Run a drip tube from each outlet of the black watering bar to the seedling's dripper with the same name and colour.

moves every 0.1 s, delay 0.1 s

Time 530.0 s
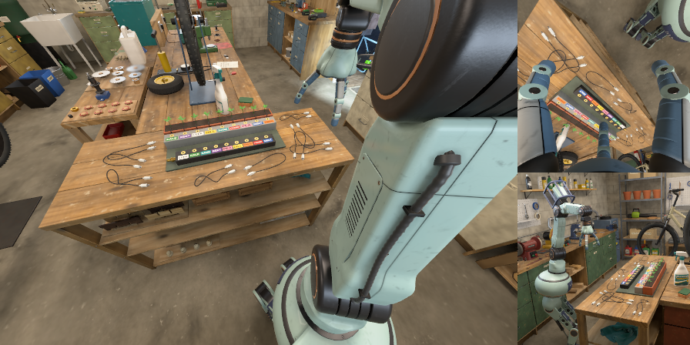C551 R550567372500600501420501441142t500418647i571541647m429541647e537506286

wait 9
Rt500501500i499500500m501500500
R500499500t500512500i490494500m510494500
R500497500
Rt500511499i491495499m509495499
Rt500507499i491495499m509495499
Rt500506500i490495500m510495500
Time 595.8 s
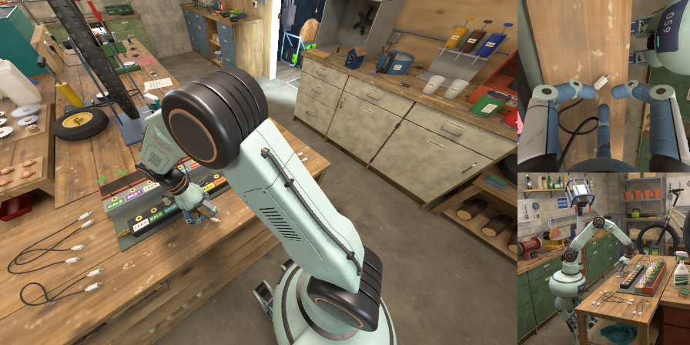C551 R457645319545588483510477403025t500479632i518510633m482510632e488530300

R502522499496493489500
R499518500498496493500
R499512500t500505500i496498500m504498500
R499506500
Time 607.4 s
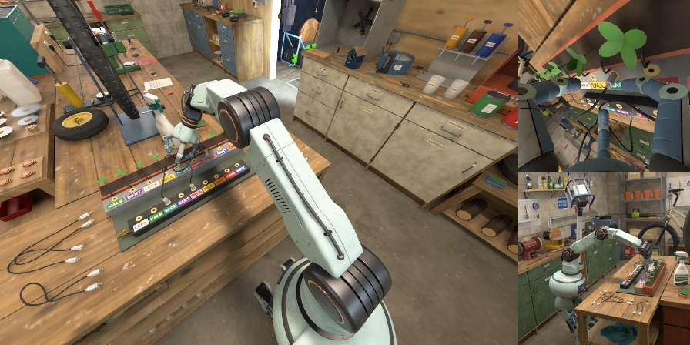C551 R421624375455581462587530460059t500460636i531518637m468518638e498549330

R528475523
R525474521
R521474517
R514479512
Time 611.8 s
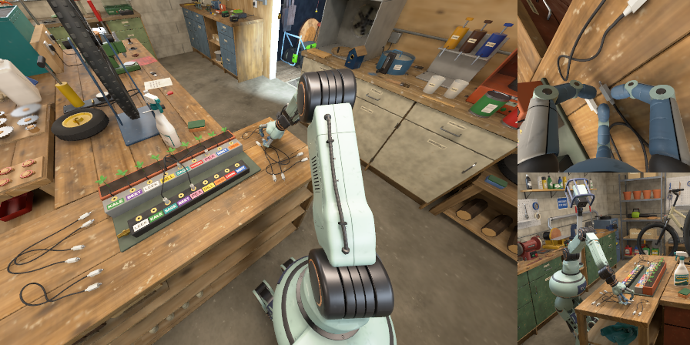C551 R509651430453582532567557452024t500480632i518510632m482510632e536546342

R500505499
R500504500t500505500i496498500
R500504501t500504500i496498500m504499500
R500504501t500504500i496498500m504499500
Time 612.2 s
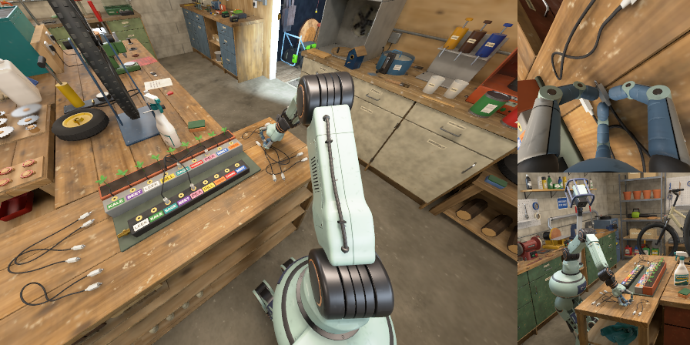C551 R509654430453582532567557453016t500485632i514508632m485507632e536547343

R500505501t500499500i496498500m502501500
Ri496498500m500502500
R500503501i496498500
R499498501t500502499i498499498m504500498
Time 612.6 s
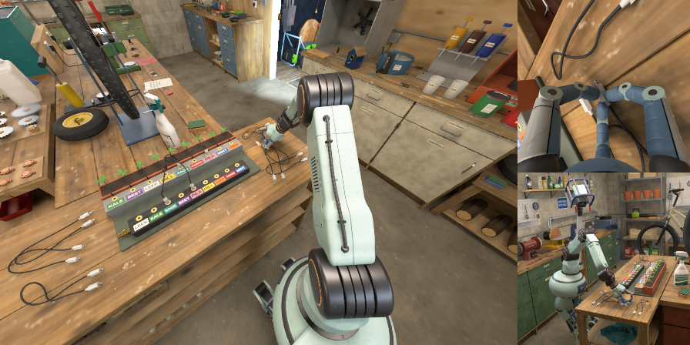C551 R509654430453582532567557453013t500484632i511506632m485506632e536547343

R499490501t500504498i497499497m506500497
R499480500t500504498i496498496m507498497
R500471500t500503499
R500468500t500503499i494497496m507497496
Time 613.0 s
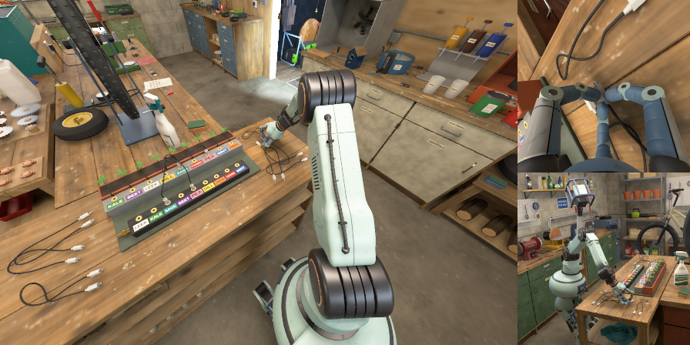C551 R509650430453582533567557453010t500487631i511505632m486507632e536544341

R500474500t500503499i493497496m508497496
R500483500t500503499i492497495m509496495
R500492500t500504498i491496494m510496494
Rt500504498i490496493m510495493
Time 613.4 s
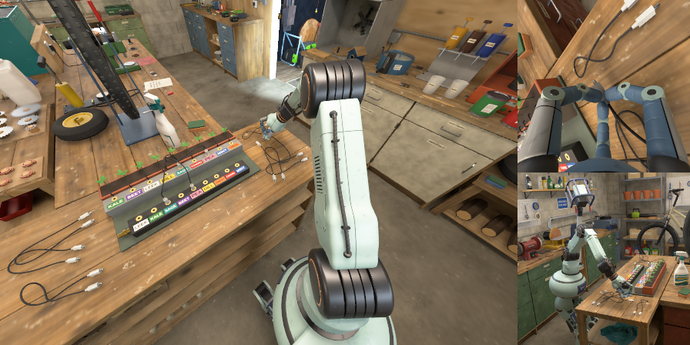C551 R509639430453582533567557453009t500489630i511505632m487506633e536539337

R500500500t500504498i489495492m511495492
Ri488495492m512495492
Rt500504498i487494491m513494491
Ri486494490
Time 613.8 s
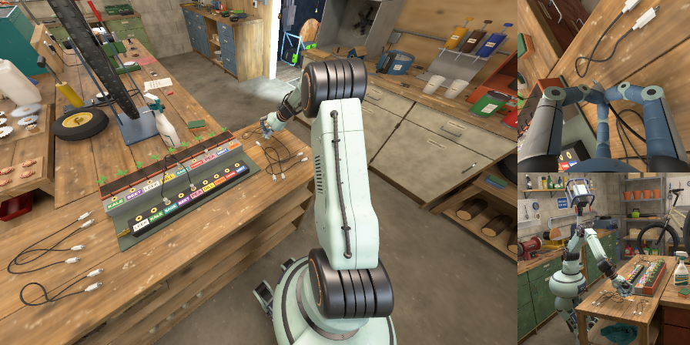C551 R509638430453582533567557453007t500491628i511504633m487506633e536539337

Rt500504499i486494489m514494490
Rt500504499i485494488m515494489
Rt500505499i486493489m513495491
Rt500503500i488495492m510496493
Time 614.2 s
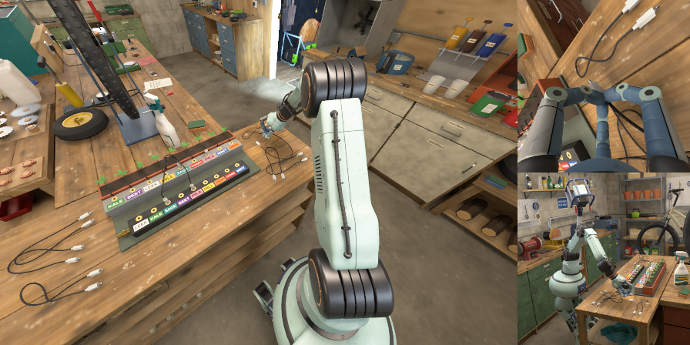C551 R509638430453582533567557453001t500493628i508503632m491503631e536539337

Ri489495492m509497494
hold
Rm510496493
Ri488495491
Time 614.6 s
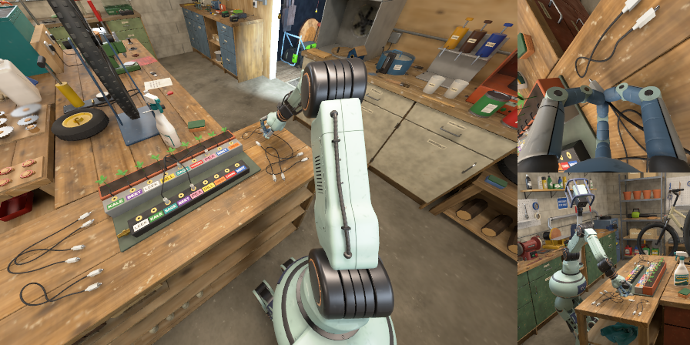C551 R509638430453582533567557453001t500493628i508503632m491503631e536539337

Rt500503499
hold
hold
hold
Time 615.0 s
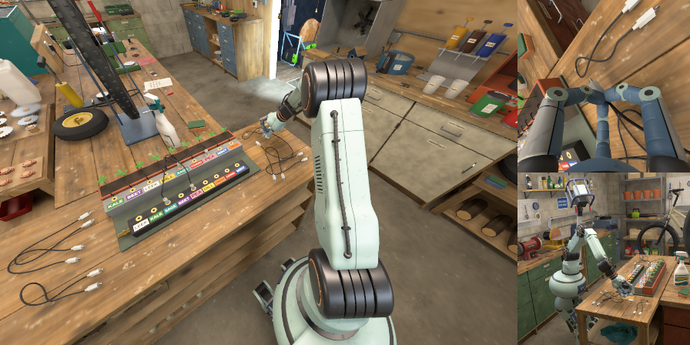C551 R509638430453582533567557453001t500493629i508503632m491503632e536539337

R501493499
R502484497
R503471494501500500500
R504460491
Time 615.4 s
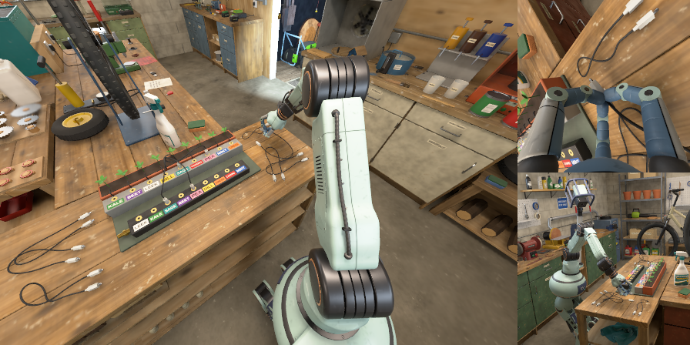C551 R509633429453582533567557453001t500493629i508503632m491503632e536535333

R504454490501500499500
R504452490
R503451490501500499500
R503451491501500498500
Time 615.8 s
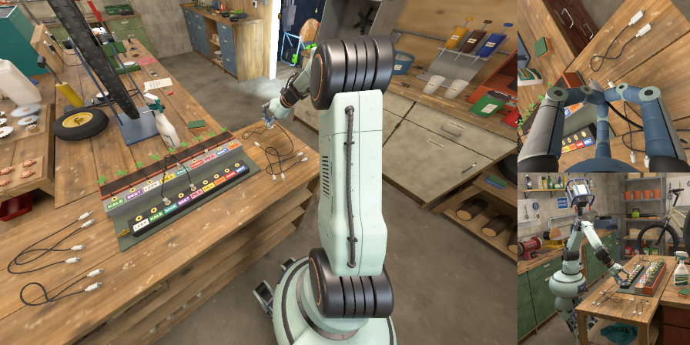C551 R511613425454582534568557454001t500493629i508503632m491503632e537524323

R503451492
R504450492500500499500
R504451492501500499500
R503450493501500499500
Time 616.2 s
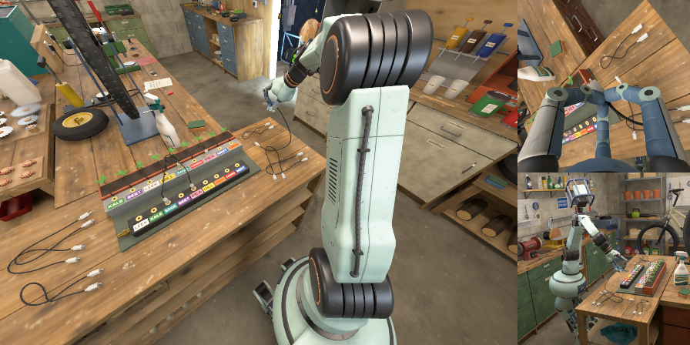C551 R512595422456583535569556454001t500493629i508503632m491503632e537519316

R502451493501500499500
R502451493501500498500
R503451493
R503451493501500499500
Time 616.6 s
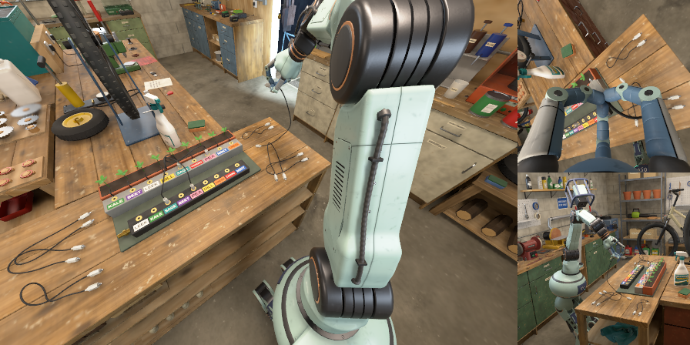C551 R514570418458583537570555455001t500493629i508503632m491503632e537514307

R503451493501500499500
R503451493501500499500
R502453494501500499500
R502454494501500499500
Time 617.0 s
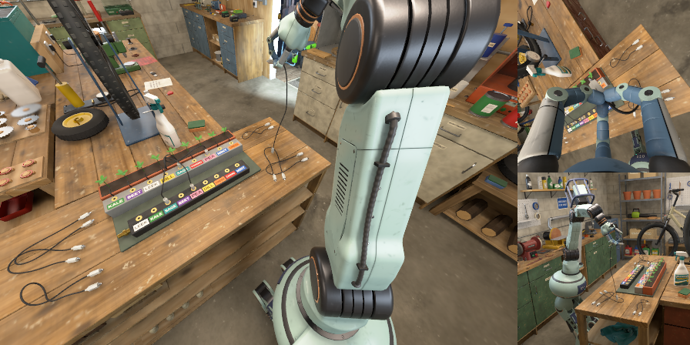C551 R515552416460583538571555456001t500493629i508503632m491503632e537513306

R502461494t500505498i487494490m512495491
R502469496t500506497i485493489m513494490
R501479497500500500500t500507496i484492487m514494488
R501488499m515493488
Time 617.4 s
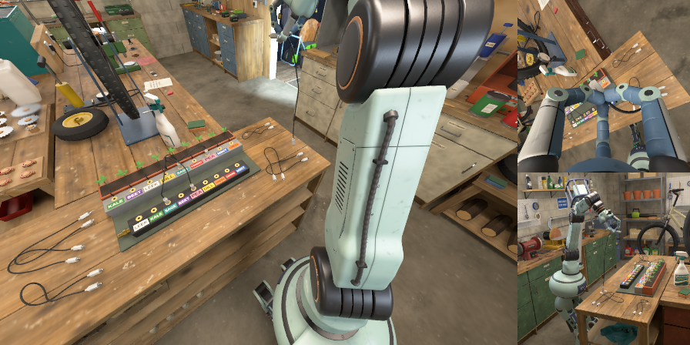C551 R516534413461583539571554456001t500494629i508504633m491504632e538514308

R500494499
hold
Rt500507496
hold
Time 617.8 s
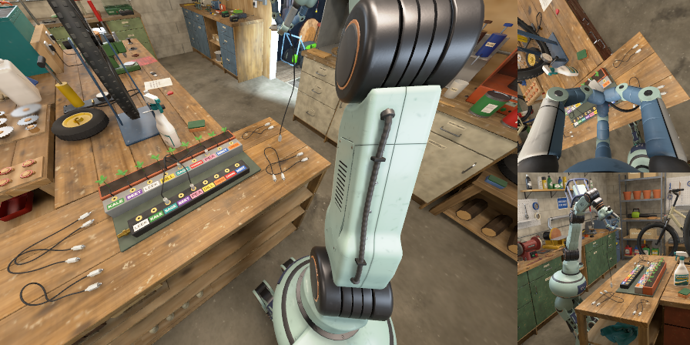C551 R516531413461583539571554456001t500494629i508504633m491503632e538515309

hold
Ri483491486
hold
hold
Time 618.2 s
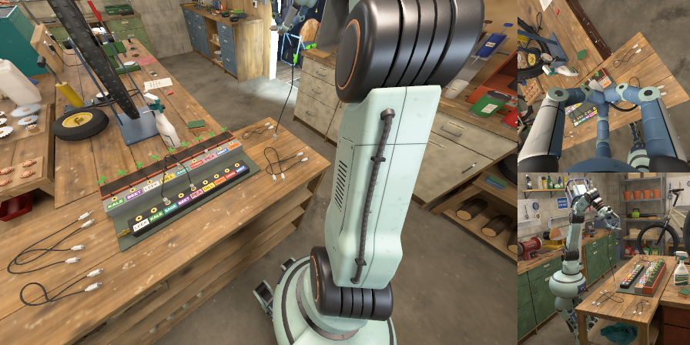C551 R516531413461583539571554456000t500494630i508504633m491504632e538515309

Rt500508495
hold
hold
hold
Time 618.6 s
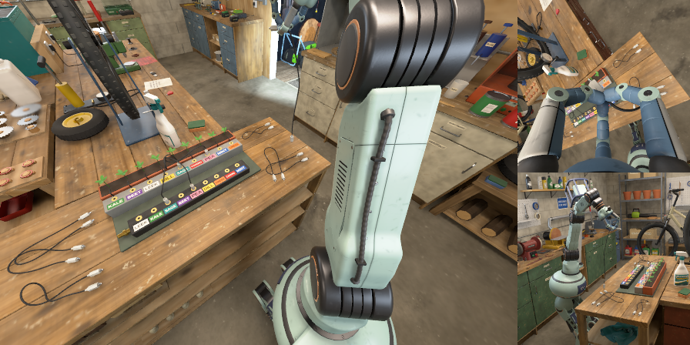C551 R516531413461583539571554456000t500494630i508504633m491504633e538515309

hold
Rm516493487
hold
hold
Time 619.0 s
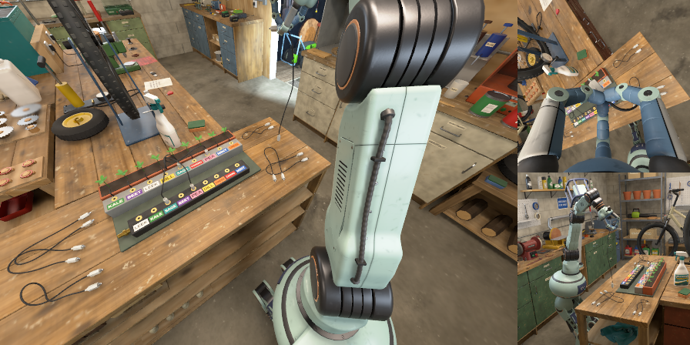C551 R516531413461583539571554456000t500494630i508504633m491504633e538515309

hold
hold
hold
hold
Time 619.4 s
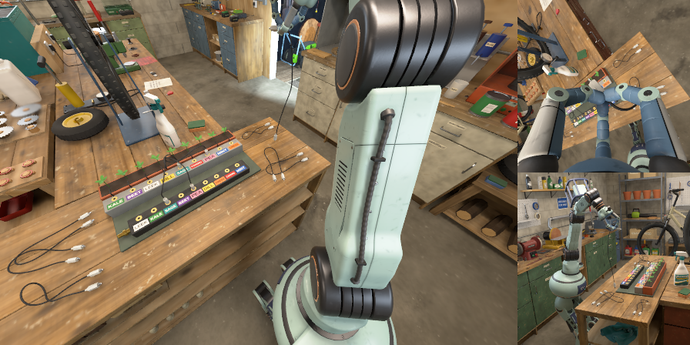C551 R516531413461583539571554456000t500494630i508504633m491504633e538515309

hold
hold
hold
hold
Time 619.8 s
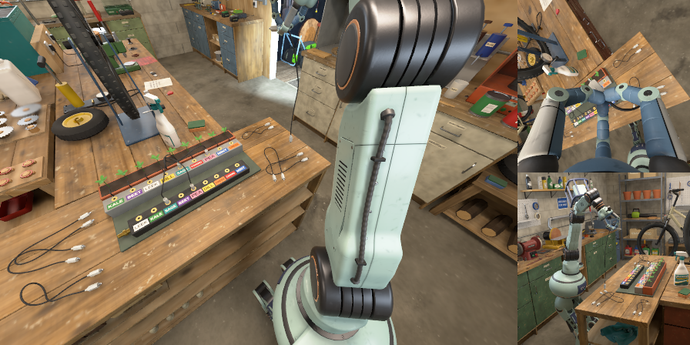C551 R516531413461583539571554456000t500494630i508504633m491504633e538515309

hold
hold
hold
hold
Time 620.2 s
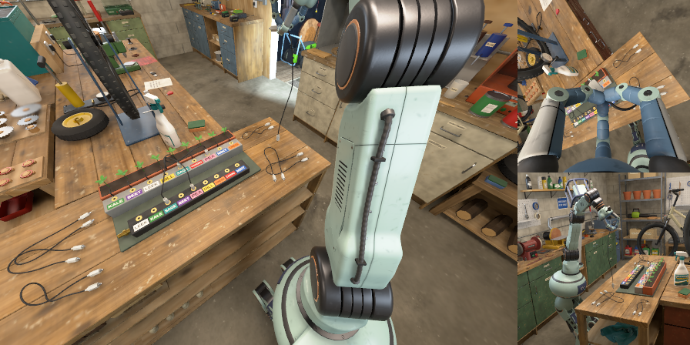C551 R516531413461583539571554456000t500494630i508503633m491504633e538515309

hold
hold
hold
hold
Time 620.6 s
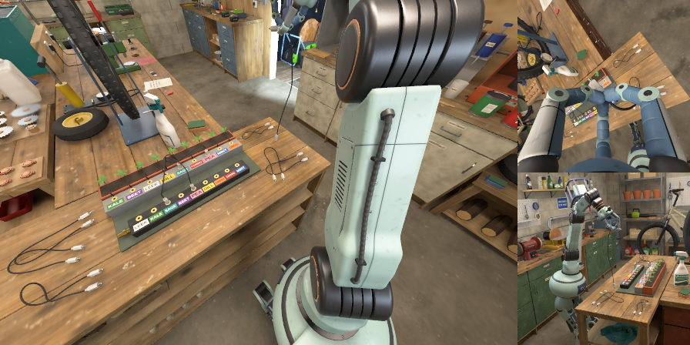C551 R516531413461583539571554456000t500494630i508503633m491504633e538515309

hold
hold
hold
hold
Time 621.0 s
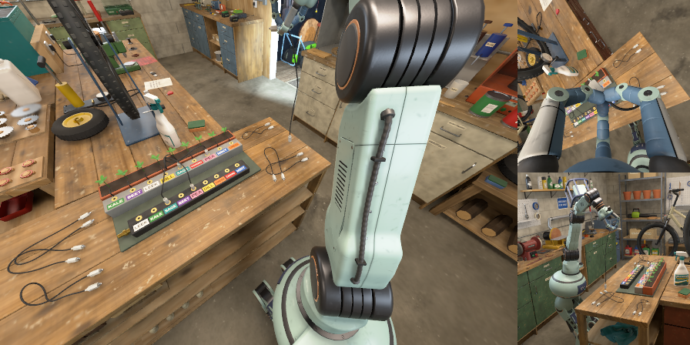C551 R516531413461583539571554456000t500494630i508503633m491504633e538515309

hold
hold
hold
R500502493499501500500
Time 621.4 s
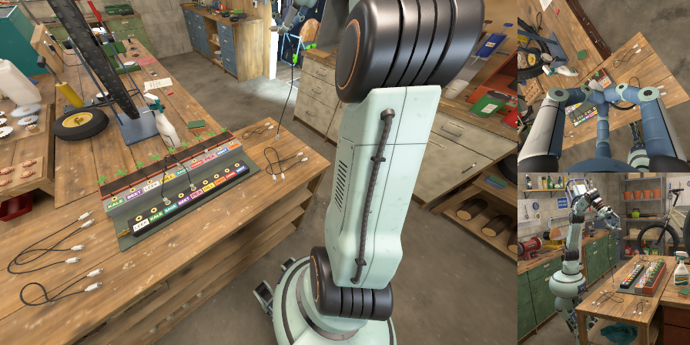C551 R516531413461583539571554456000t500494630i508503633m491504633e538515309

R500504483497502500500
R500505468493503501500
R501508457490505503500
R501510450488508504500
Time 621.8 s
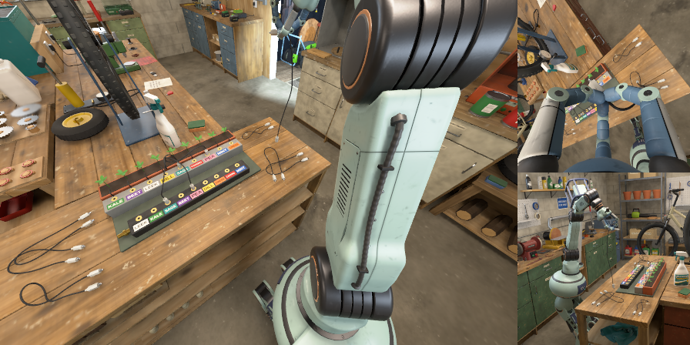C551 R516533405461585536570553451000t500494630i508503633m491504633e538511302

R501511447487510504500
R500512447486511504500
R499514449485511504500
R497519450483511505500
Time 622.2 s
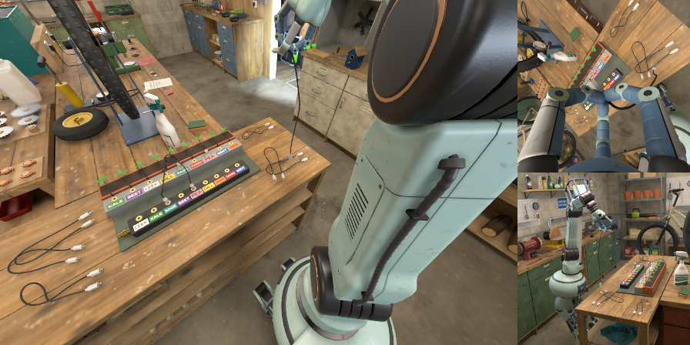C551 R517537383460588526558546433000t500494630i508503633m491504633e536505283

R495525453482511505500
R493532459480511504500
R490537465478510503500
R487542472476508502500
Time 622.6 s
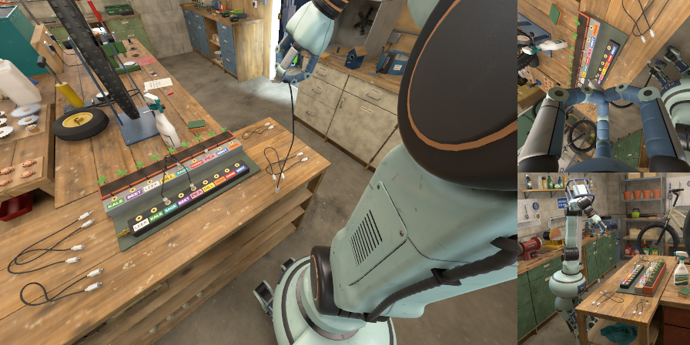C551 R514550360456590507540527412000t500494630i508503633m491504633e535504269

R485546477475507502500
R483549484474506501500
R481550488474504500500
R476548492474502499500
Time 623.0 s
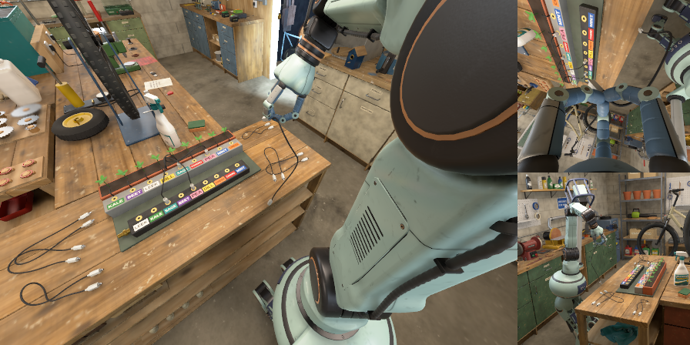C551 R508568350454587482531497405000t500494630i508503633m491504633e535504275

R470545494475501497500
R463540497478500495500
R457535500481498495500
R451527504486497495500
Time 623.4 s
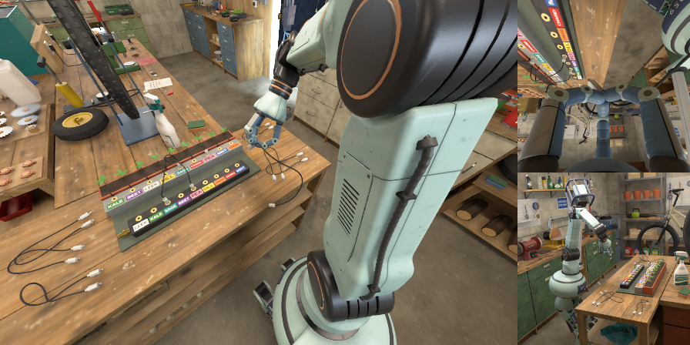C551 R493588346459576450528458414000t500494630i508503633m491504633e530511300

R448520507490496495500
R448514508494496496500
R448510510497498496500
R450512511497500496500
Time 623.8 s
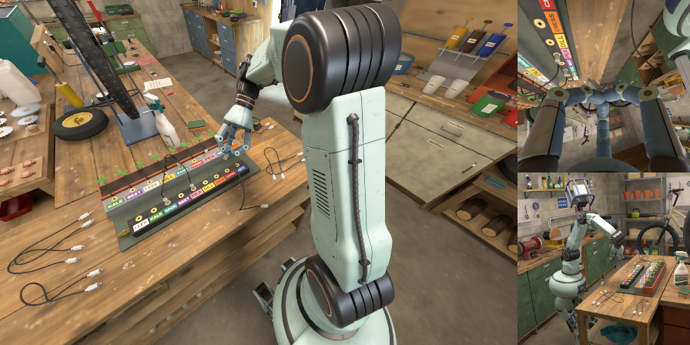C551 R471597349468571437529444422000t500494630i508503633m491504633e519522314

R454518510496501495500
R460527510494502494500
R467533509493503493500
R475539507492504492500
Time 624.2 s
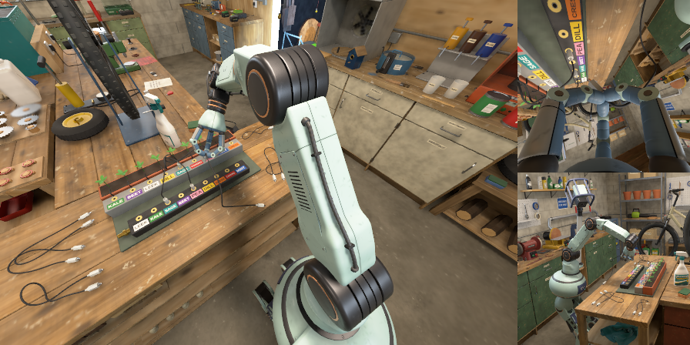C551 R455604353474569433524437426000t500494630i508503633m491504633e509532322

R483541504493504493500
R490539503494502495500
R495533502496501496500
R498524501498501498500
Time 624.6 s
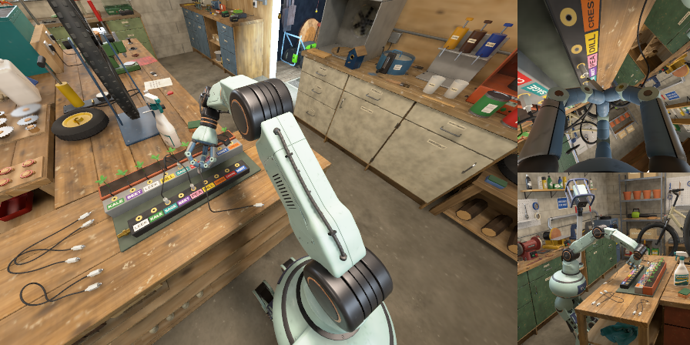C551 R446623355479564426513427433000t500494630i508503633m491504633e500550333

R499514500
R500506500
hold
hold
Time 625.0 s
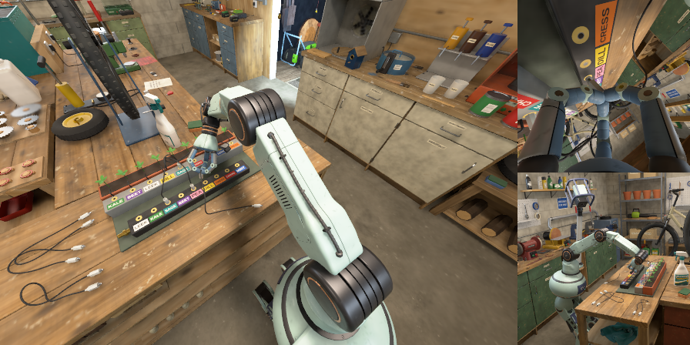C551 R446628355479563425512426434000t500494630i508503633m491504633e499553334

hold
hold
hold
hold
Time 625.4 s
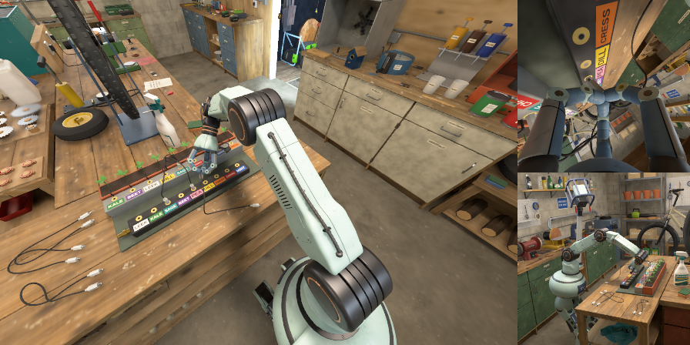C551 R446628355479563425512426434000t500494630i508503633m491504633e499552334

hold
hold
hold
hold
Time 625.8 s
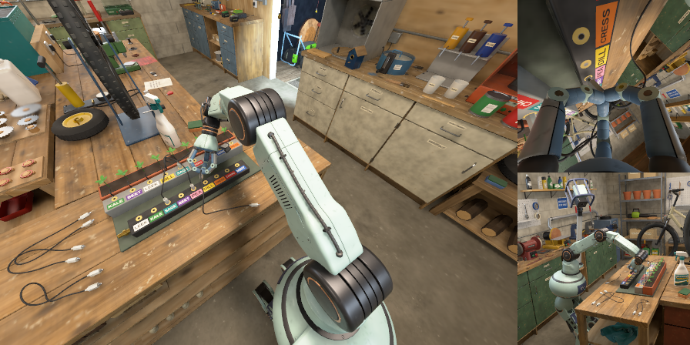C551 R446628355479563425512426434000t500494630i508503633m491504633e499552334

hold
R501502500500500496500
R501504500499500492500
R500506499499500487500
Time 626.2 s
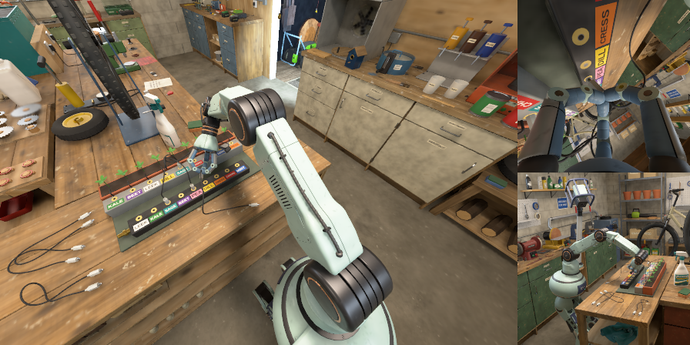C551 R446629355481564425510426434000t500494630i508503633m491504633e499553334

R500508499500500485500
R500509499500500490500
R501509499
R501508500500500499500
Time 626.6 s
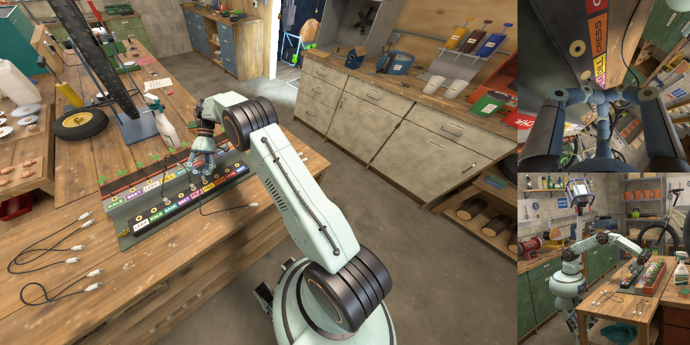C551 R447632354493565425497424435000t500494630i508503633m491504633e495558334

R500506500
R500503500
hold
Rm515492487
